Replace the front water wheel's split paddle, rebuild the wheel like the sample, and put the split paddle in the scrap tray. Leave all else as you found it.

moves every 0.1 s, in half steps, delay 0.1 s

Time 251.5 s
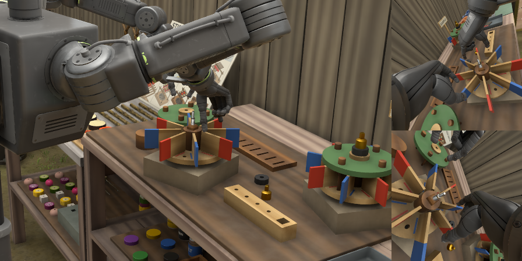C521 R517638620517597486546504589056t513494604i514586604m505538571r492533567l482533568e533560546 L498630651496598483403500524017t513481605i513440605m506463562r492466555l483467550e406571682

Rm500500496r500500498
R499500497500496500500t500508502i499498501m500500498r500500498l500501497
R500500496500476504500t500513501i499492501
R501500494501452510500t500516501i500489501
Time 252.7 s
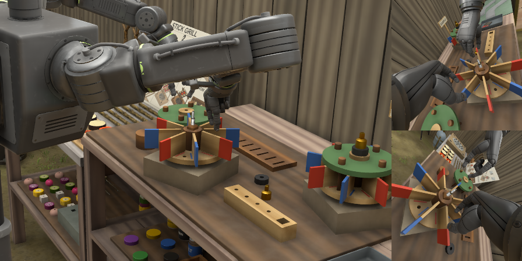C521 R518638619507600499465503594013t513522605i513557606m505536562r492534555l482533550e538571528 L498630650496598483403500524017t513481605i513440605m506463562r492466555l483467550e406571682

R500500496504424514500t500502499i500496499m500501500
R498500496504428514500t501514496i502486495m500500499r500500498l500500499
R494504499503446511500t500500501i500499500m500499500r499500500l501500500
R492508502502466508500t500501500i500498500
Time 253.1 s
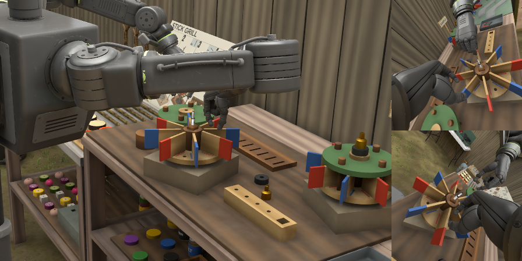C521 R519638618500600502432498574006t513526603i513551604m505537562r492534555l482533550e539579529 L498630650496598483403500524017t513481605i513440605m506463562r492466555l483467550e406571682

R488512505t501510497i501491497m500500498r500501499l500500499
R487512506t500497501i499504501m500500501r500500501l500500501
Rm500500501
R495504501r500500501l500500501
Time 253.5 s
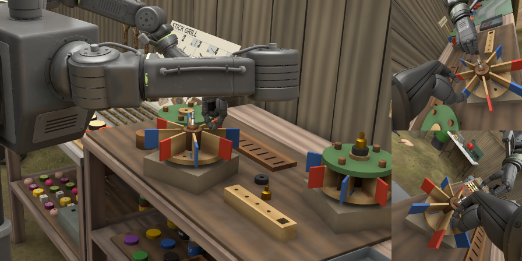C521 R517640619496600503422495563000t514533602i514545603m505536561r492534554l482533549e539582533 L498630650496598483403500524017t513481605i513440605m506463562r492466555l483467550e406571682

hold
hold
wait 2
R497502501
R497506501
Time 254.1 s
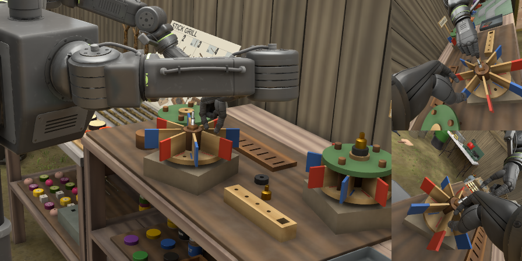C521 R517641619496600503422495563009t513524605i513554605m505536563r492534555l482533550e539583533 L498630650496598483403500524017t513481605i513440605m506463562r492466555l483467550e406571682

R496510500
R496510500
Re500500504
R498502499
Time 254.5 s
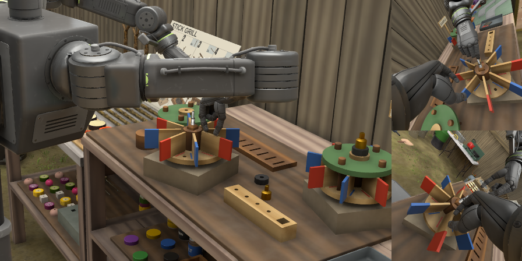C521 R516642620496600503422495563009t513524605i513554605m505536563r492534555l482533550e539583534 L498630650496598483403500524017t513481605i513440605m506463562r492466555l483467550e406571682

hold
Rt500501499
hold
Rt500502500
R499506497t500501500
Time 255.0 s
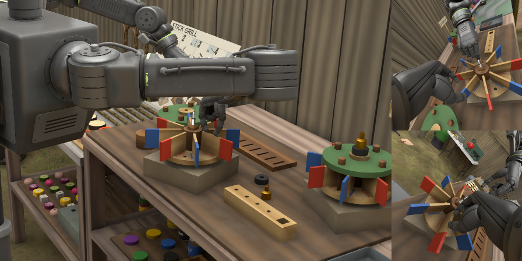C521 R516642620496600503422495563008t513524604i513554605m505536563r492534555l482533550e539583534 L498630650496598483403500524017t513481605i513440605m506463562r492466555l483467550e406571682

R500512496t500500501
R500518496
R500518496i500501501
R502522497i500502501
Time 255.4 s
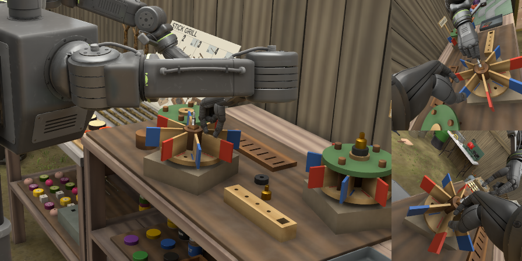C521 R516643619496600503423494563008t513524605i513553605m505536563r492534555l482533550e539584534 L497629650496598483403500524017t513481605i513440605m506463562r492466555l483467550e406571682

R503524495
R503526495
R502528497i499504501
R502530497t500500499i499505501
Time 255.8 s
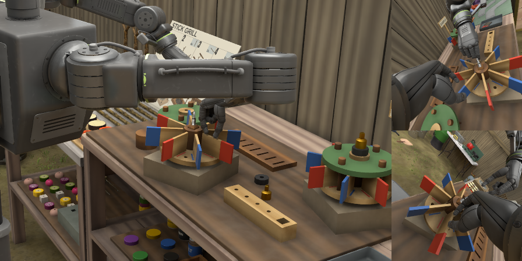C521 R516643619495600504423493563008t513524605i513552604m505536563r492534555l482533550e539584533 L497629650496598483403500524017t513481605i513440605m506463562r492466555l483467550e406571682

Ri499505502
hold
Rt500503499i500503501
Rt501515496i501491498m500500498r500500498l501500498
R502530497t502524491i503481493m500500497
R503530495t503527488i504476489r500500497
